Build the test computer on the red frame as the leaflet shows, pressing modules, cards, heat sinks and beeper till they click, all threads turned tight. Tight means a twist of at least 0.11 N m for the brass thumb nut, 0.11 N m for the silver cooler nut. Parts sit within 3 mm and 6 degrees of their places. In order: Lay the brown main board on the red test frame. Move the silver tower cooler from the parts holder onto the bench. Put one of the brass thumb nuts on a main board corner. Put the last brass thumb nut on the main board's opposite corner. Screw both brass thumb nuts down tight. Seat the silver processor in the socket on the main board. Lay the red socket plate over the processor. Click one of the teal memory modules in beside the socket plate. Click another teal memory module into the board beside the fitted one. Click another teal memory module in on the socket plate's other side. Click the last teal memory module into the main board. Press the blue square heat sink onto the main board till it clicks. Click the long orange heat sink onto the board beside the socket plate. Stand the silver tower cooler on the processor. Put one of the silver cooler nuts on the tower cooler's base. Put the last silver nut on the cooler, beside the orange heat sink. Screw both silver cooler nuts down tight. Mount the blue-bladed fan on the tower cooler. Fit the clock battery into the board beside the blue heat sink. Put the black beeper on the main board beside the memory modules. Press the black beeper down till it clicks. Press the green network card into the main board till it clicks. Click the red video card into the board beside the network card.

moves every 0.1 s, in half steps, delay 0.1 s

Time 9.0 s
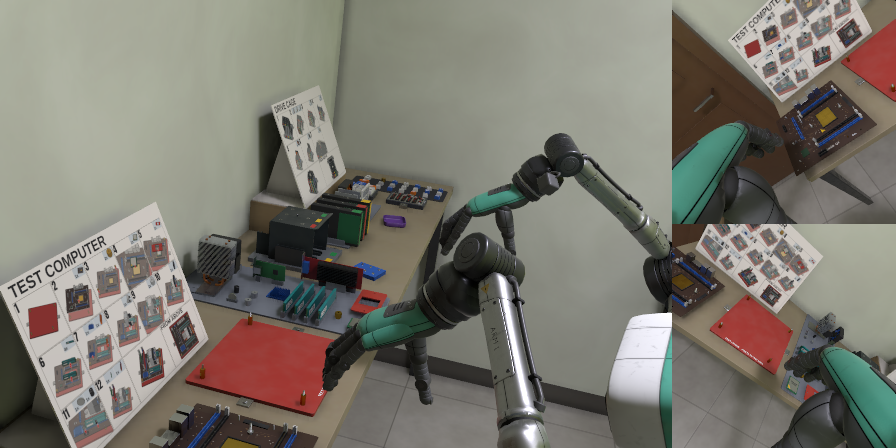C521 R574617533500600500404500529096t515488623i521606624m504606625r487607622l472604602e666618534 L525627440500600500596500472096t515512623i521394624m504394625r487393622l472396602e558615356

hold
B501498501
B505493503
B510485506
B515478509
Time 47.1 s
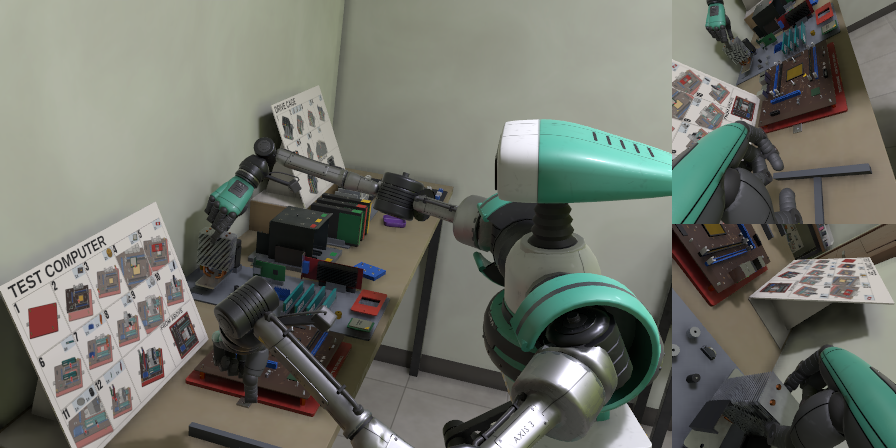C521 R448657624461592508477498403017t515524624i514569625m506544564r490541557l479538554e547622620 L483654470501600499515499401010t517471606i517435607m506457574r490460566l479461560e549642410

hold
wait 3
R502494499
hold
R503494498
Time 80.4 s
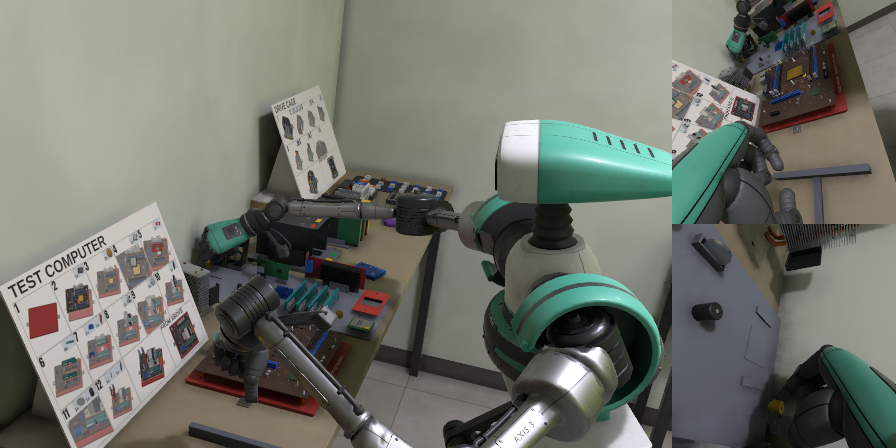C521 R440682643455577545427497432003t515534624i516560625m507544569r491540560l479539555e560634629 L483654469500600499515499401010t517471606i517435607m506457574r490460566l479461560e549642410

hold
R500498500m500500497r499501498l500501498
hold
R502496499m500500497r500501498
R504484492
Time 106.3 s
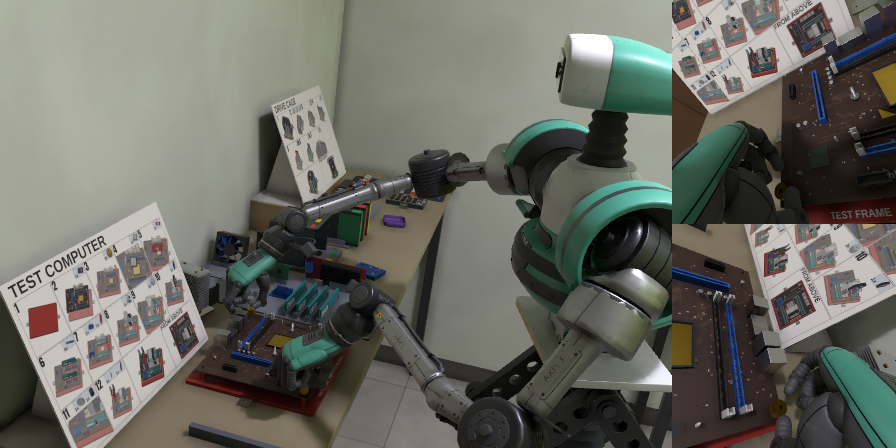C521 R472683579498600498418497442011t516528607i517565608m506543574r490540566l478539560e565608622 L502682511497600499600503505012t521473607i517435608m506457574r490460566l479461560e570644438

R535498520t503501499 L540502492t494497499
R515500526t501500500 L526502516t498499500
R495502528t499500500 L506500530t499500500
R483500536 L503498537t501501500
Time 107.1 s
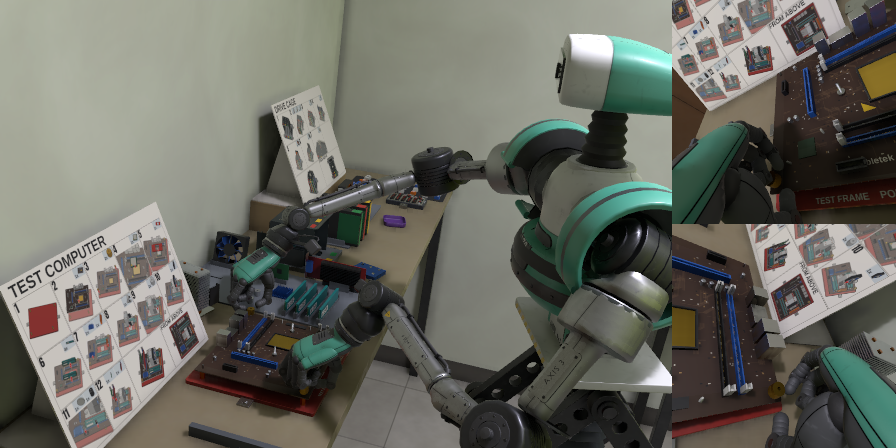C521 R469683583499600498418498442011t517529606i518565607m506543574r490540566l478539560e564608621 L501682516497600499600503506010t517471606i518436607m506457574r490460566l479461560e568644442

R511496470 L496498466i500499501
R517498469t502501500 L500498464
R522500473 L505500465
R535500495t505503499 L529502475
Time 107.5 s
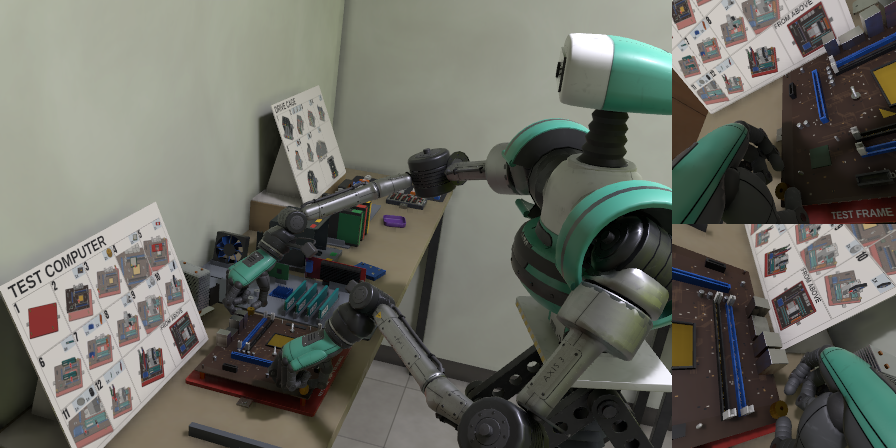C521 R472683579498600498418497442012t516527607i518565607m506543574r490540566l478539560e565607622 L502682511497600499600503506012t521473608i518435608m506457574r490460566l479461560e570644438

R535500520t503502499 L540502492t494497498
R515502526t501500500i500499500 L526502516t498499499
R494500526t499500500 L506500530t500500499
R484500537 L503498537t501501500
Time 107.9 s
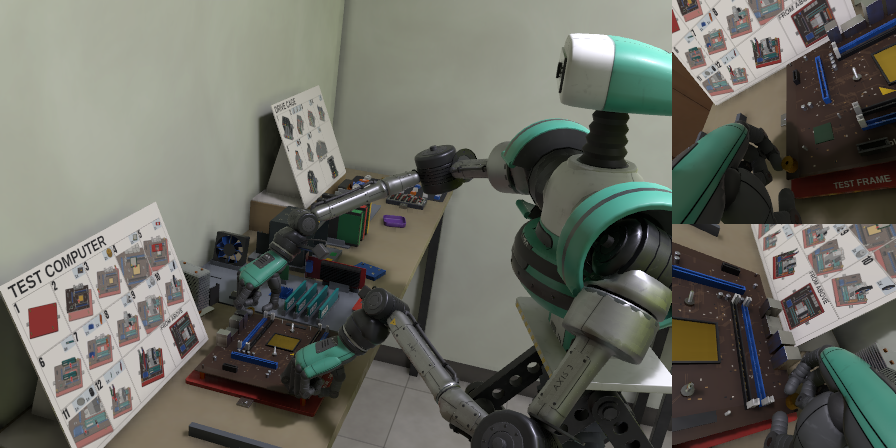C521 R475683581498600498419497442011t518529606i518567608m506543574r490540566l478539560e568606625 L507682510497600499600503507011t516471606i517432609m506457574r490460566l479461560e572645437

R478502535 L497500538i501504498
R466502504 L471500522i501507497
R461498478 L455498504e475488512
R475496478 L469498497i500501500
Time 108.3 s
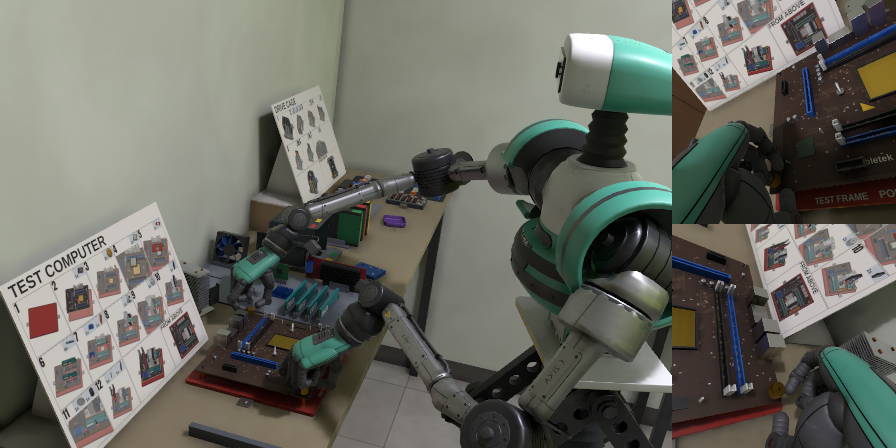C521 R469683583499600498418498442010t517529606i517565608m506543574r490540566l478539560e564608621 L501682516497600499600503506011t517472606i518435607m506457574r490460566l479461560e568644443

hold
Li500499500
hold
R500500500t501500500 Lt500499500
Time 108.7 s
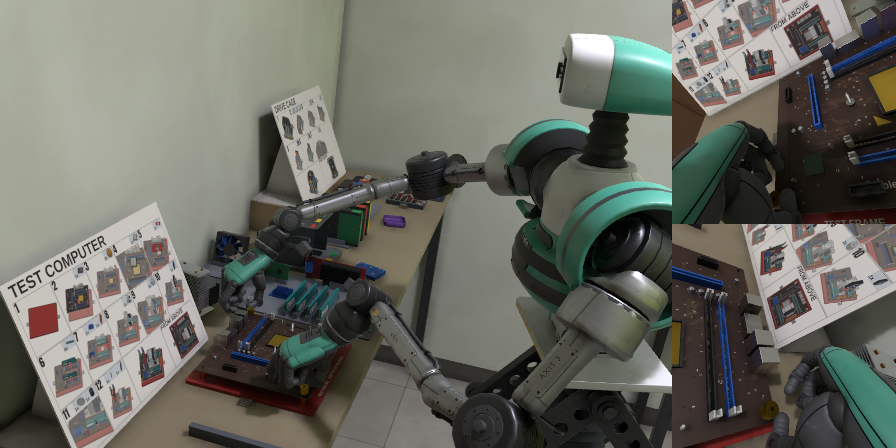C521 R468683582498600498418498442010t517529606i517565608m506543574r490540566l478539560e563608620 L500682515497600499600503506011t518472606i518435607m506457574r490460566l479461560e568644443

hold
R507500493e502490506 L504500488
R519500485 L508498476
R521500474 L503498469t499500500
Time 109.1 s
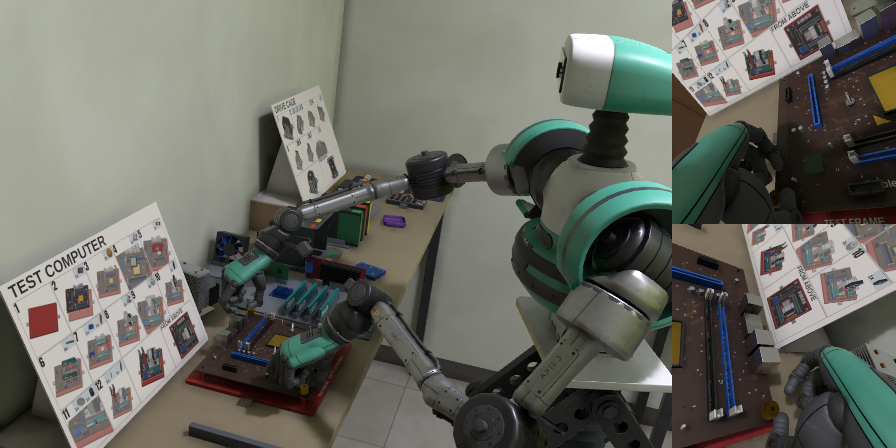C521 R468683582498600499418497442010t515529606i517565608m506543574r490540566l478539560e564607621 L501682514497600499600503506010t520471606i518435607m506457574r490460566l479461560e569644441

R521498464t504499501 L496500462t497500500
R533500477t505499501 L516500467
R544502501t506500500 L542502476t494498499
R526500524t503500499 L536502502t495498499
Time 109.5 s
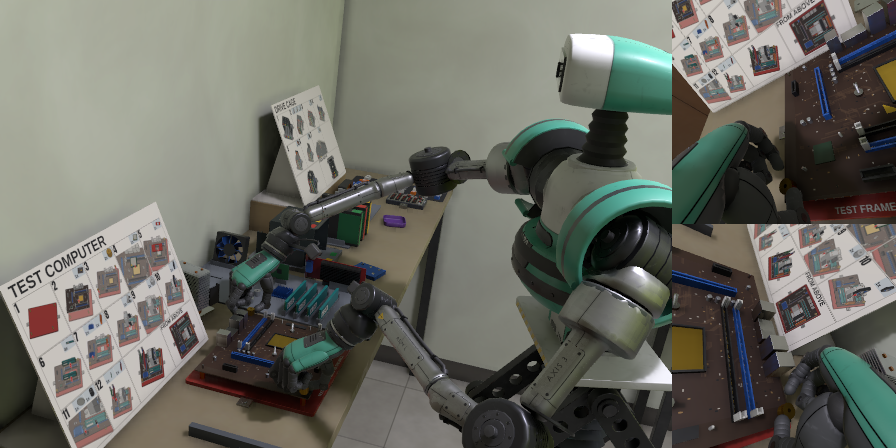C521 R474683579498600498418497442011t517528607i517566608m506543574r490540566l478539560e567606625 L504682509497600499600503506011t519472607i518435607m506457574r490460566l479461560e572645436

R501502523t501500500 L511502524t499499500
R484500530t499501500 L500498536
R481500540 L504498541t501500500
R471502522 L485500532i501505499e481496522
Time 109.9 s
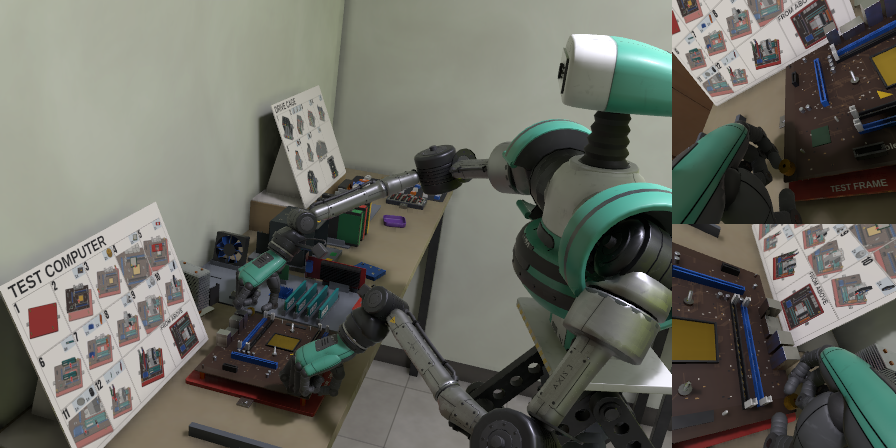C521 R473683584498600498419498442012t517529607i517568609m506544574r490540566l478539560e568606625 L506682513497600500600503506013t517471607i517429609m506457574r490460566l479461560e572646440

R460502488i500496499 L460500513i501507499
R474496469i500499500 L463498489
R503496469 L488498472i500501500
R517498472 L499498467i500499500
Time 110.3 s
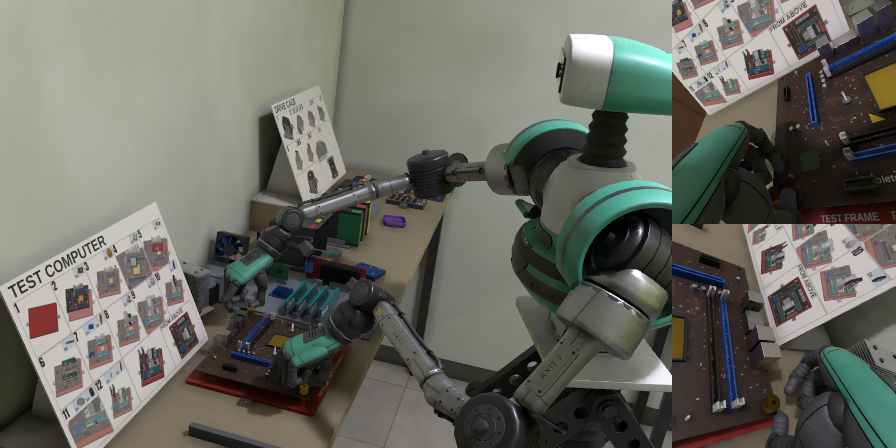C521 R469683582499600498418498442011t516528607i517565608m506543574r490540566l478539560e564607621 L501683514497600499600503506010t518472607i518436608m506457574r490460566l479461560e569644441

R518500466t504501499 L497500463
R529500482 L516502470
R540500509t505502498e531484532 L540504480t494497498
R525502526t501501500 L535502505t496498498
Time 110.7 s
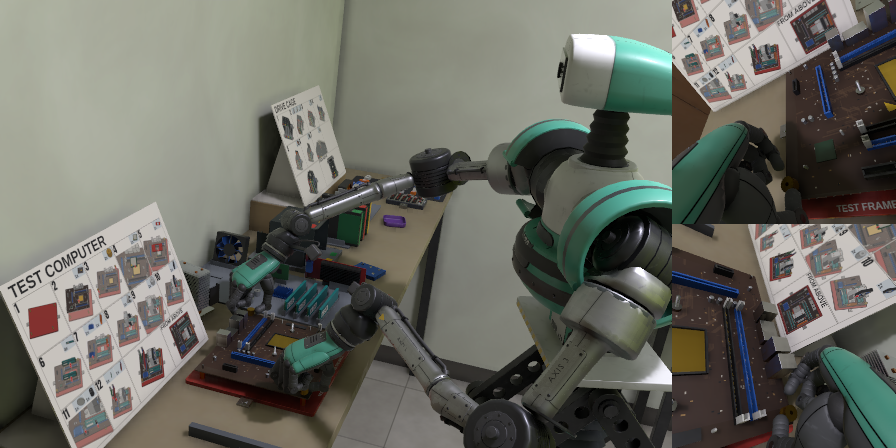C521 R474683579498600498418497442011t518529606i517566608m506543574r490540566l478539560e567605625 L504682509497600499600503506011t519472607i518435608m506457574r490460566l479461560e572645436

R501502523 L513500523t499499500
R487500531t499500500 L504498534
R484500540t499500500 L505498540t501500500i500502499
R474502518 L484500530
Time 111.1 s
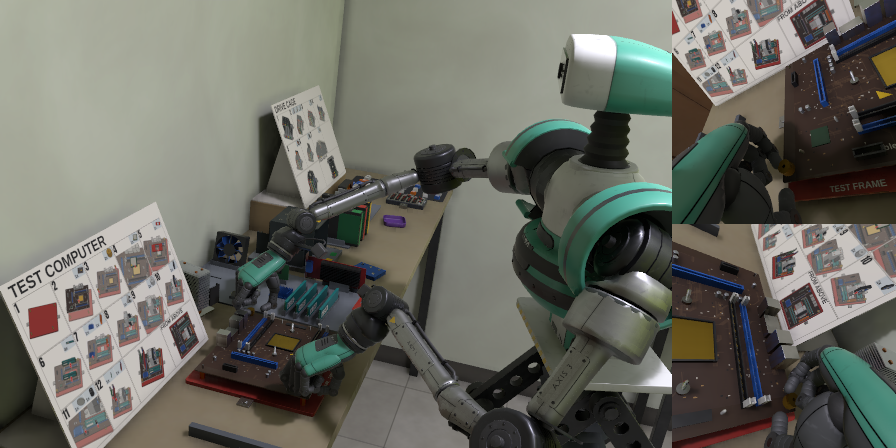C521 R474683583498600498419497442012t518529606i517569609m506544574r490540566l478539560e568606625 L506682512497600499600503507013t517471606i516429610m506457574r490460566l479461560e572646440

R461500485i501495498 L459500511i501508497
R474496469i500498499 L463498489i500503499e482488498
R502498472i500499500 L488498475i500501500
R517500472i500501500 L499500467i500499501
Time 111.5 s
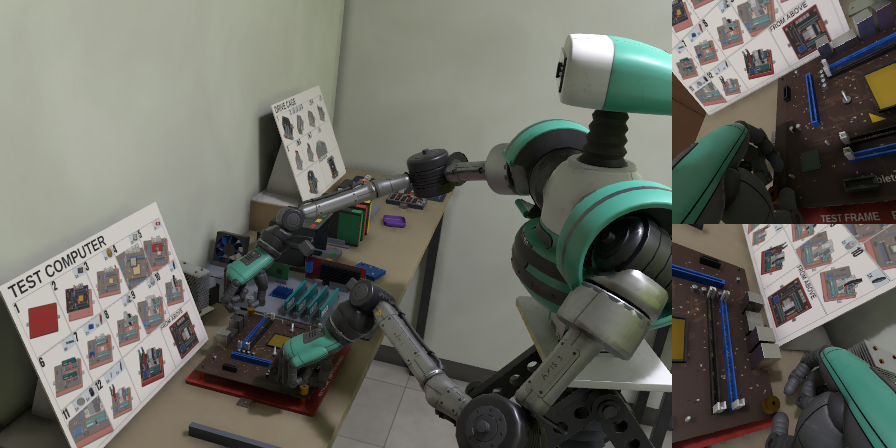C521 R469683582498600499418498443011t515528606i518564607m506543574r490540566l478539560e564607622 L501682514497600499600503505011t520472606i518436607m506457574r490460566l479461560e569644441

R518500466 L497500463t497499500
R530502480 L517500469t495499500
R539500507t505501499 L540504477t494498499
R527502525t502501499 L536502502t496498499
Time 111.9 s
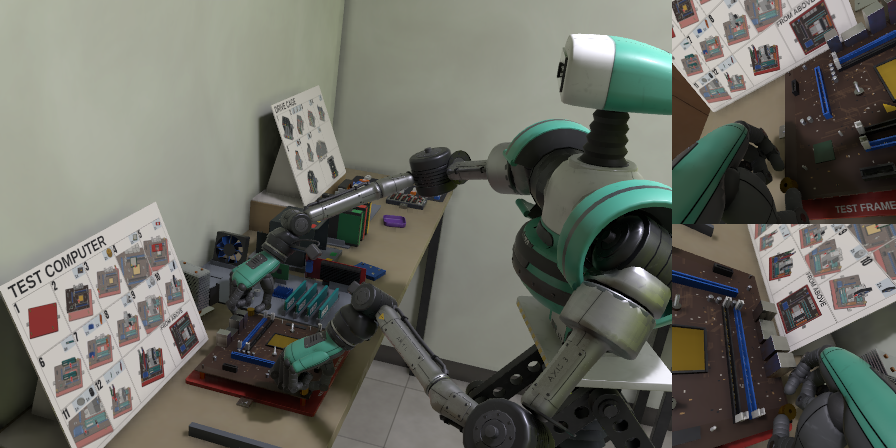C521 R474683579498600498418497442011t517529607i517566608m506544574r490540566l478539560e567606625 L504682509497600499600503506011t519472607i518435608m506457574r490460566l479461560e572645436

R501502523t500500499 L513500523t499499500
R486500529t499500500i500499500 L502498535
R483500538 L504500541i500501499
R474502518i500496500e483498485 L485500532i501505498
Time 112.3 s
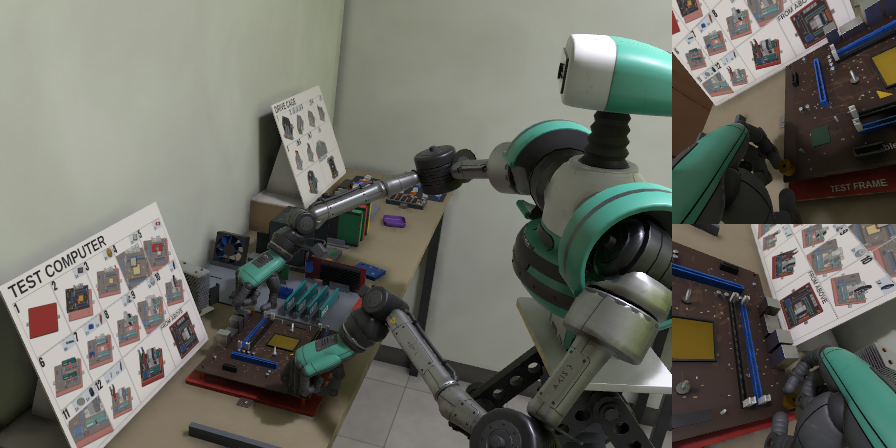C521 R473683584498600498419498442012t518529606i517568609m506544574r490540566l478539560e568606625 L506683513497600499600503506013t517471607i517430610m506457574r490460566l479461560e572646440

R461502485i500495499 L459500511i501507497
R474496469i500498499 L463498489i500503499
R502498472i500500499 L489500473i500501500
R515498473i500501500 L499498467i500499501e504494471
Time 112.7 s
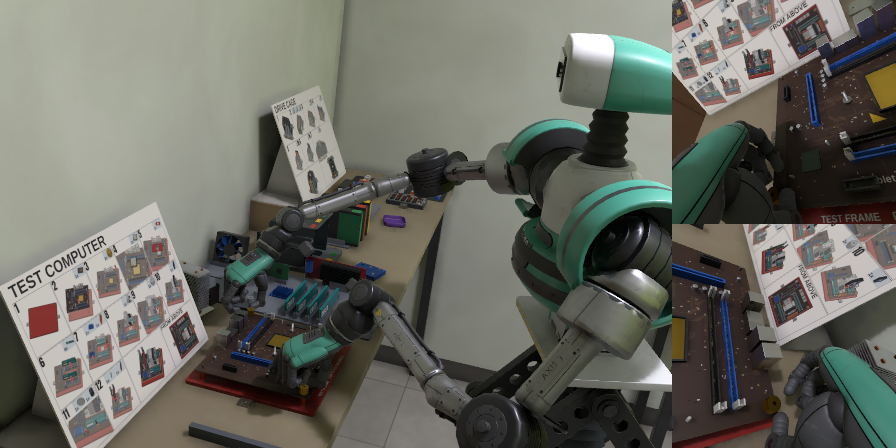C521 R469683582499600498418498442011t516528606i518564608m506543574r490540566l478539560e564606621 L501683514497600499600503506010t518471607i518436607m506457574r490460566l479461560e569645441

R517498464 L497498463i500499500e503492469
R528500481t505501499 L515500468t495498498
R540498509 L540504480
R525500526 L536502507t497498498
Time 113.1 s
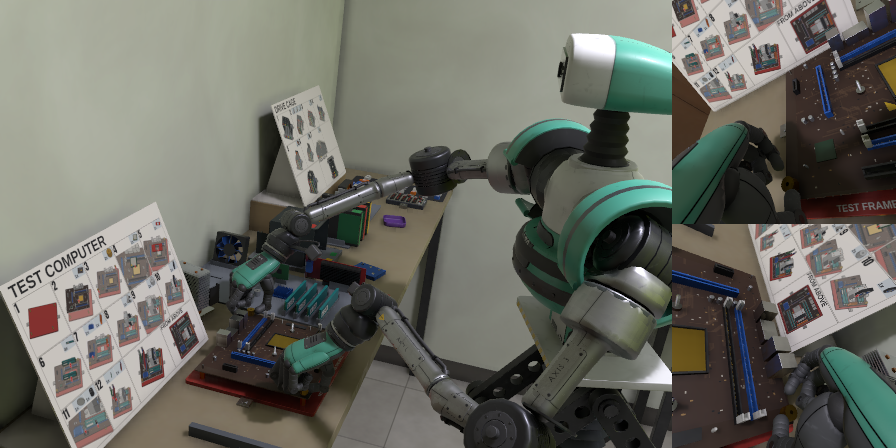C521 R474683579498600498418497442011t518528606i517566608m506543574r490540566l478539560e567605625 L504682509497600499600503506011t518472607i518435608m506457574r490460566l479461560e572645436

R501502523t499500500 L514500524t500499500
R487500531 L504498534t501500500
R485500539i500498499 L505500540i500502500
R475502517 L484500530
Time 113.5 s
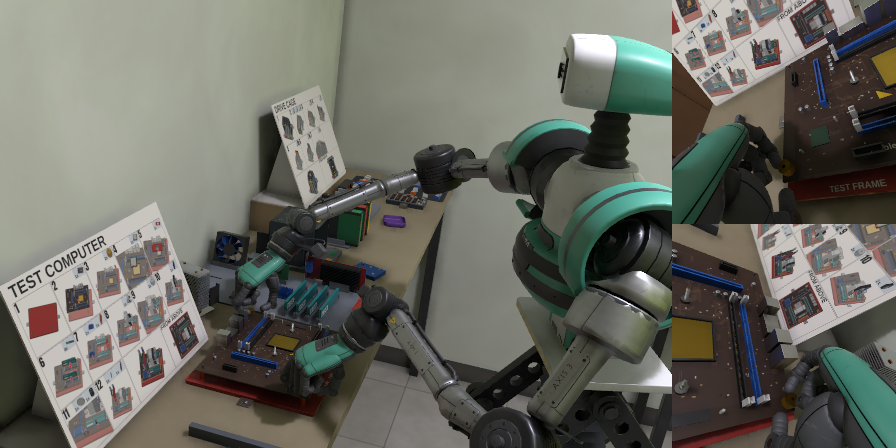C521 R473683584498600498419498442013t517529606i517569609m506544574r490540566l478539560e568606625 L506683513497600500600503506013t518471606i517429609m506457574r490460566l479461560e572646440

R461502485i500495498 L457500512i501508498
R466496475i500499500 L460498498i501503499
R484498487 L482498495
Li500499500
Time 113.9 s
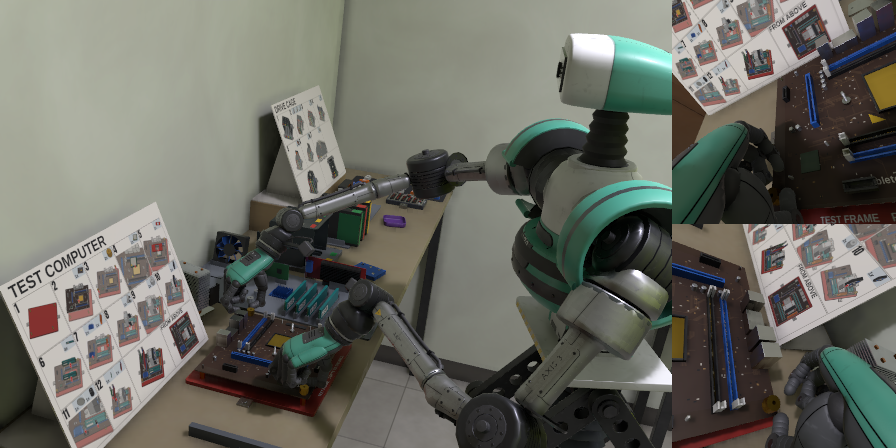C521 R467683582499600498418498442011t517529606i518565608m506543574r490540566l478539560e563608620 L500683515497600499600503506010t518471606i518436608m506457574r490460566l479461560e569645443

hold
Lt499500501
L500500500
R504498495 L501500494
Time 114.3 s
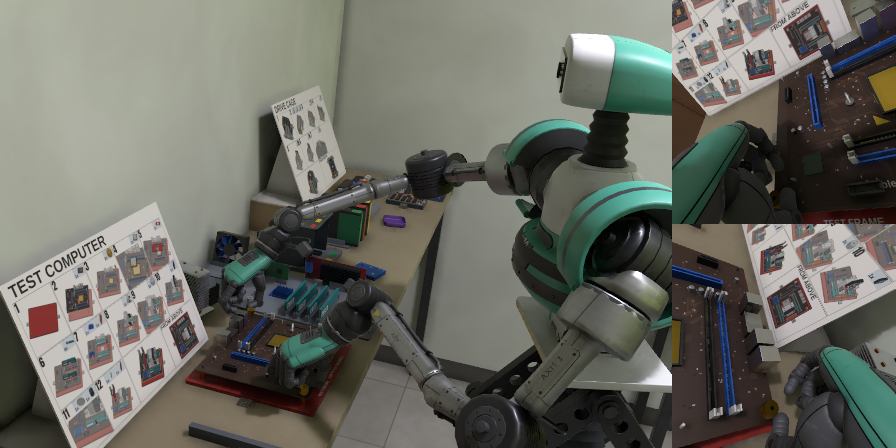C521 R467683582498600498418498442011t517529606i518565608m506543574r490540566l478539560e563608620 L500683515497600499600503506010t517471607i518435608m506457574r490460566l479461560e569645443

R514498488 L505500482e502496482
R520498479 L505500472
R520500469t503500500e502488506 L500500464t498500499
R525500469 L506500462
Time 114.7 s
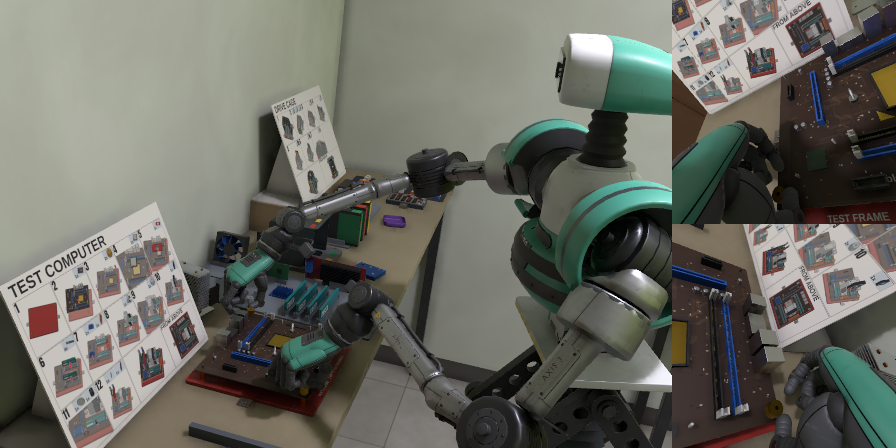C521 R470683581498600499418498443011t513528606i518565608m506543574r490540566l478539560e564606622 L501682513497600500600503505012t523473608i518435608m506457574r490460566l479461560e569644439

R538500491 L531502471t494498498
R534500518t504501500 L541502489t494497498
R514502524t501500500 L526502516
R494500526 L504500531
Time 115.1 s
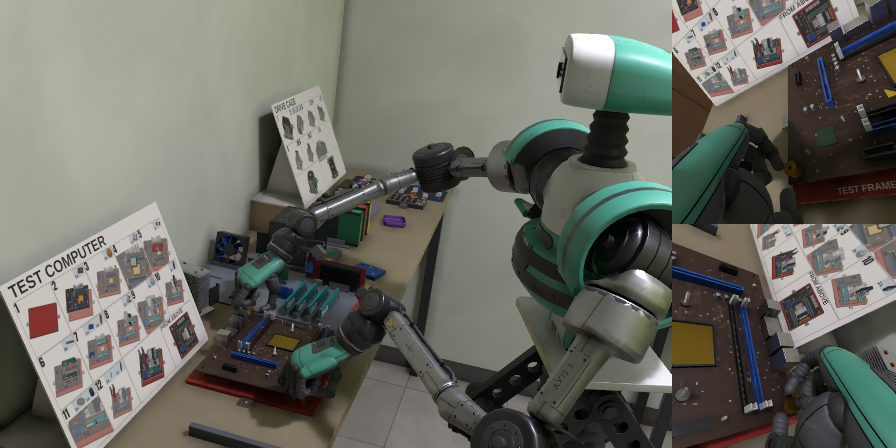C521 R476683580498600498418498442011t519529606i517566608m506543574r490540566l478539560e568605626 L507683509497600500600503506010t517471606i518435608m506457574r490460566l479461560e573645436

R485500535t499500500 L502498538t501500501
R475502534 L497500538
R465504505 L471500522i501507498
R466500475i500497499 L457498500
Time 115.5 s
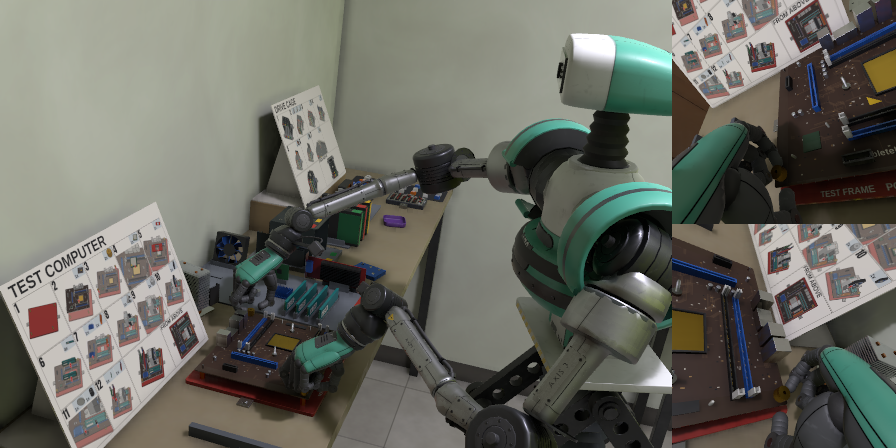C521 R472684585499600498418498442011t518529606i518566608m506543574r490540566l478539560e565606623 L505683515497600499600503506011t518471607i517433608m506457574r490460566l479461560e570646442

R487496467i500499500 L475498481i500501500e488490489
R510496472 L496500469
R516498467 L498498465
R521498471 L505500465t495500499
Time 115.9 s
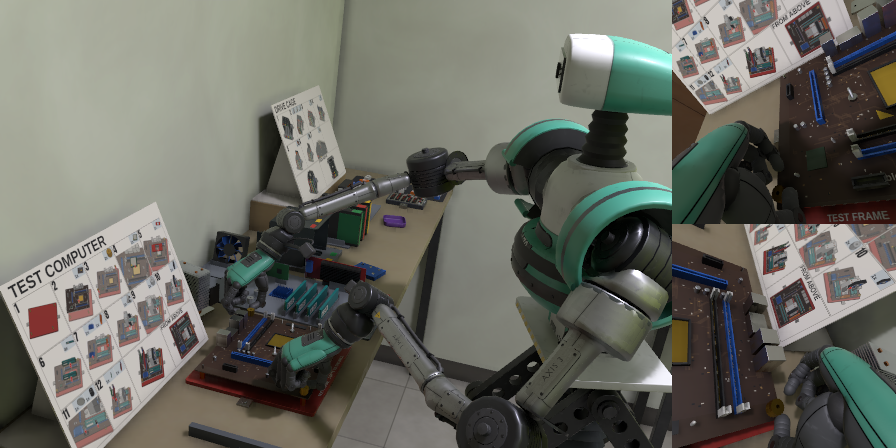C521 R471683580498600499418498443012t514527607i518565608m506543574r490540566l478539560e564606622 L501682512497600500600503505013t524474608i518435608m506457574r490460566l479461560e569644439

R535498495t505502499 L531502474t494498498
R535500520 L542502491t494497498
R515502526t500501500e515490514 L526500516t499499500
R494500526t499500500 L506500530
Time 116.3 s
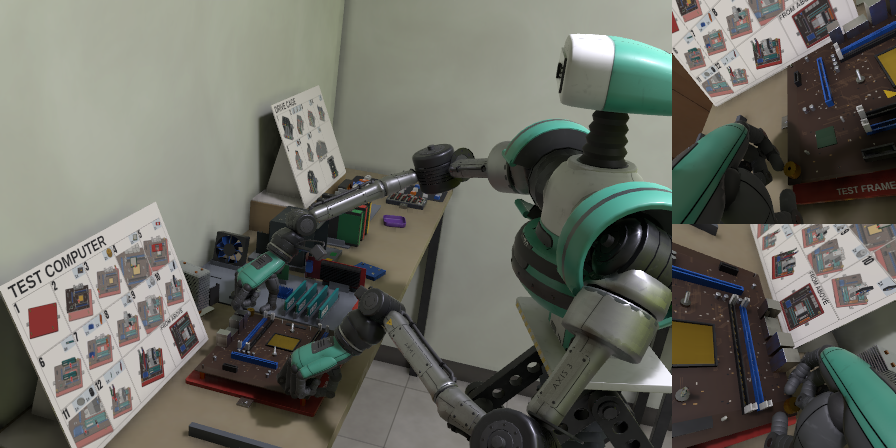C521 R476683580498600498418498442011t519529606i517566608m506543574r490540566l478539560e568605626 L507683509497600499600503506011t517471606i518435608m506457574r490460566l479461560e573645436

R485500535i500499499 L503500537t501500500
R478502535 L497500538
R465502505i500496498 L471500525i501507498
R464498476 L457498500i501506498
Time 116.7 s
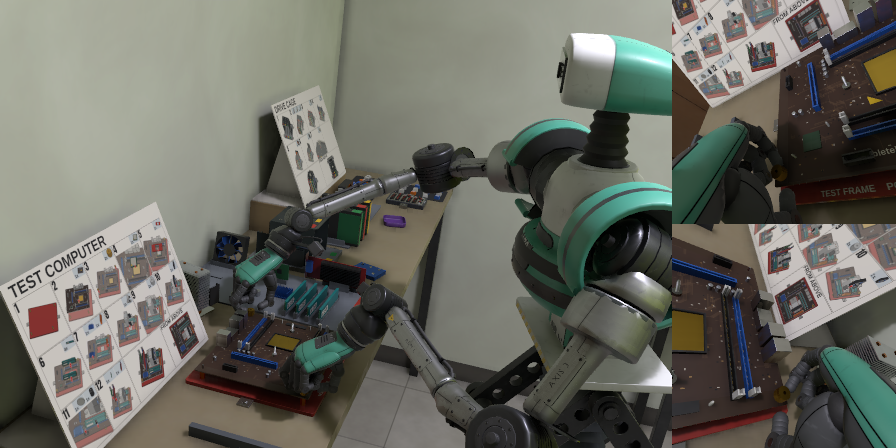C521 R470684585499600498418498442011t518529606i518565607m506543574r490540566l478539560e565606623 L504683516497600499600503506011t517471606i517434608m506457574r490460566l479461560e570645442

R490498468 L476498480i500501499
R511498470 L496500466
R516498467 L498500465i500499500
R515500473 L499500470
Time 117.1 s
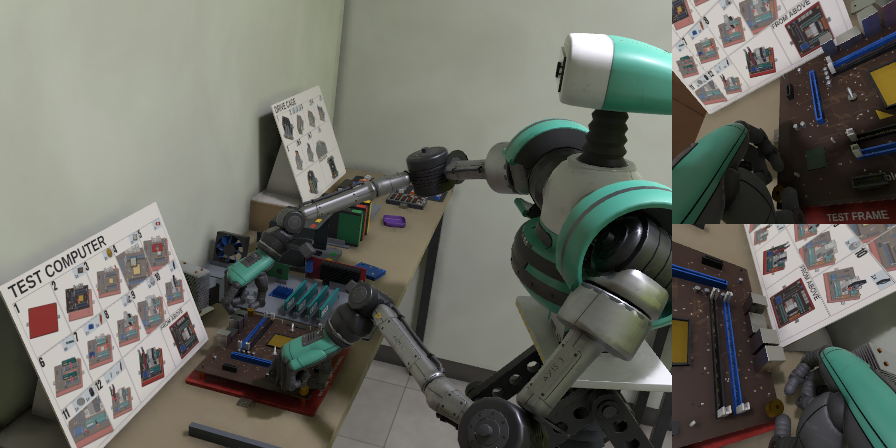C521 R470683581498600499418498443012t513527607i518565607m506543574r490540566l478539560e564606622 L501683513497600500600503505011t523472607i518435607m506457574r490460566l479461560e570645440

R512500497 L511502488t492498499e502498489
R508498519t504503499i500500501 L518502502t491497499
R504498517t502502499 L513500508t494498499
Rt500501499 Lt499499500
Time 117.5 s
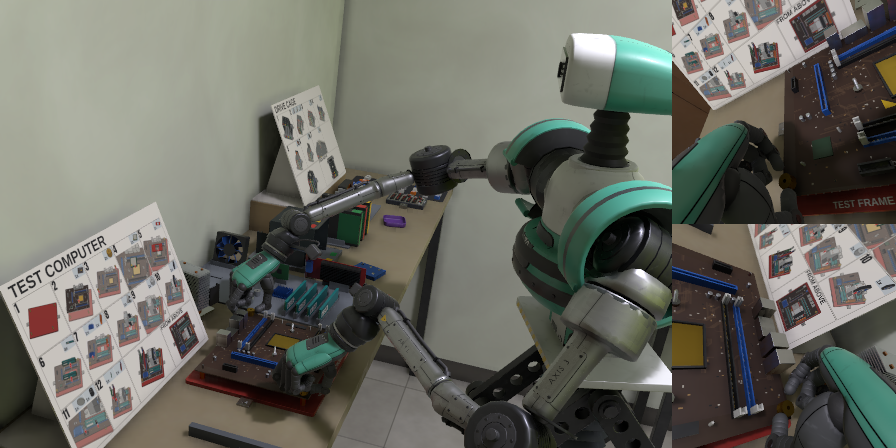C521 R472683581498600499418498442011t518529607i518565608m506543574r490540566l478539560e565606623 L503683511497600499600503506010t516471606i518435607m506457574r490460566l479461560e571645439

R501500504t499500500 Lt501500500
hold
hold
Rt499501500i500498499 Lt501499500i500501500
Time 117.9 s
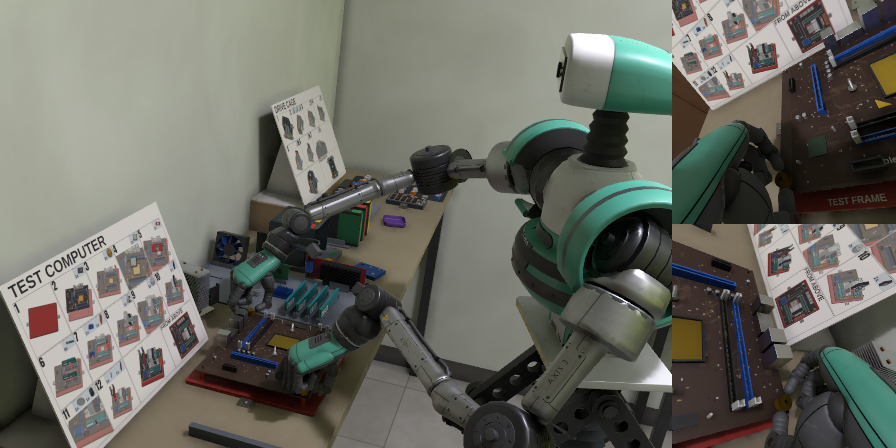C521 R472683582498600498418498442010t518529606i518565608m506543574r490540566l478539560e566606623 L504683512497600499600503506010t517471606i518435607m506457574r490460566l479461560e571645439

Rt500505500i501494499 Lt501495500i500505500
Ri501495500 L500500500
Ri500495500 Li500505500
Rt500499499i500498499 Lt500500499i500502499
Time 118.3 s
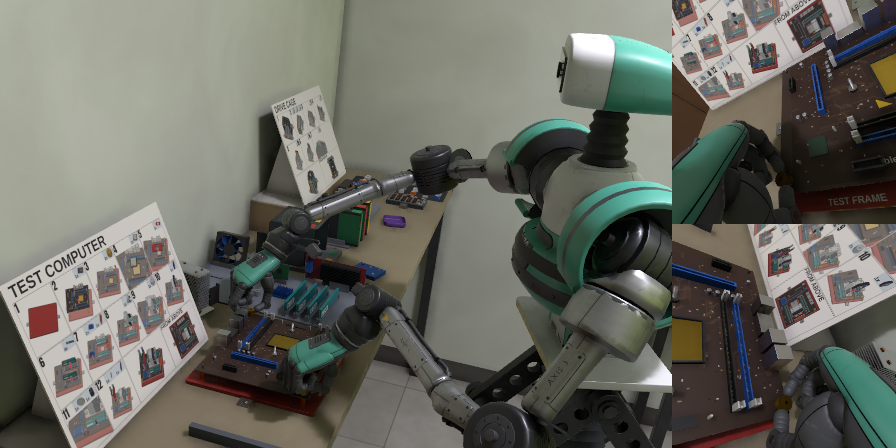C521 R472683581498600498418498442005t518533606i518561608m506543574r490540566l478539560e566606623 L504683512497600499600503506004t518467606i518439608m506457574r490460566l479461560e571645439

Rt501507495i502491494m500500498r500501498l500500498 Lt501493496i502509495m500500498r500500498l500500498
Rt502516491i504484489m500500497r500500497l501500497 Lt502485491i504516490m500500497r500500497l501500497
Rt502519489i504481488m500500497r500500497 Lt502481489i504519488m500500497r500500497
R501498502500502500500m500500497r500500497l501501497 L502498499500502500500t502482490i504518489m500500497r500500497l501499497
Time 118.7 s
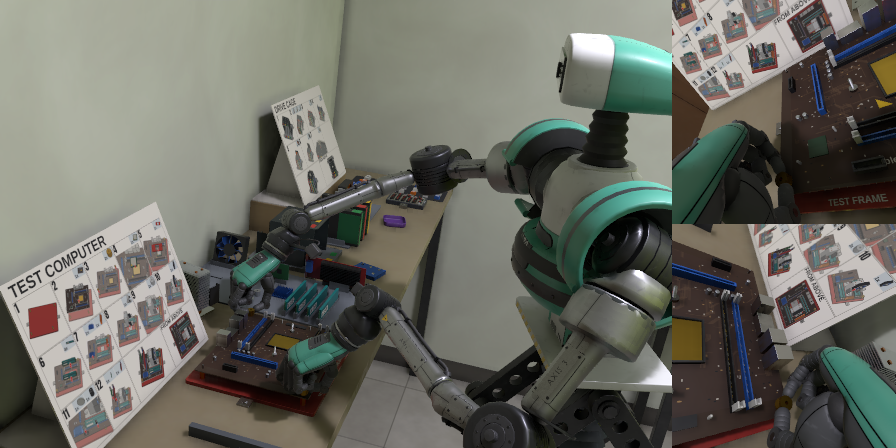C521 R472683581498600498418498442003t518534605i518560607m506544572r490540564l479539557e566606623 L504683512497600499600503506003t518466606i518440607m506457572r490460564l479461557e571645439

R503500501500520500500t502520489i504480487m500500497r500500497 L500500500500524500500t501485492i503516491m500500497r500500497
R503502501502544499500m500500497r500500497l501500498 L500500500500552500500t501490495i502512494m500500497r500500497l500500498
R504502499502556499500i504479486m500500497r500500497l500500498e508498509 L500500500500570500500t501488494i502513493m500500497r500500497l500500498
R504502499500562500500 L498502501500576500500t501490494i502512493m500500497l500500498
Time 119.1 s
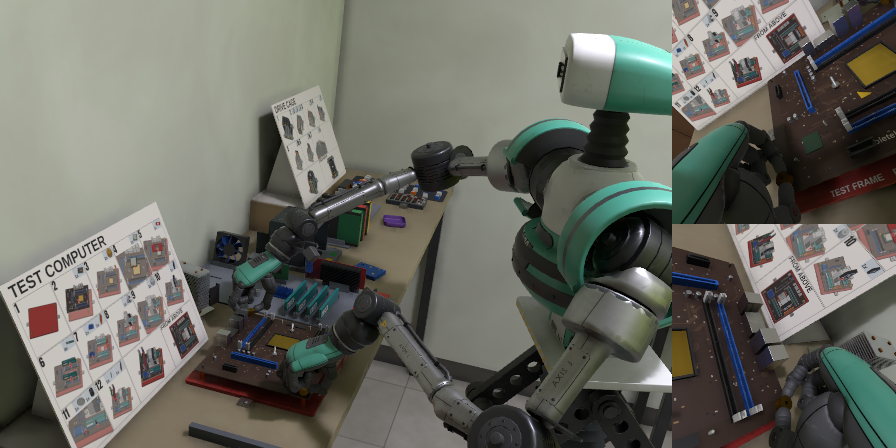C521 R472683581498600500406498466003t516534606i519560608m506544568r490540560l479540554e566604625 L503683512497600500596503474003t519466606i518440608m506457568r490460560l479461555e570641431

R503502501500558500500m500500497r500501497l500500498 L501500502502570499500t500488494i503513493m500500497r500499497l500499498
R501500502500550500500 L501500502502558499500t500486492i503515491m500500497l500499498e484462465
R501500502500532500500t507519488m500500497l500501498 L501500502502540499500t500484491i502517490l500499498
R501500502500514500500m500501498r499501498 L501500502t501482490i502519488m500499498r499499499
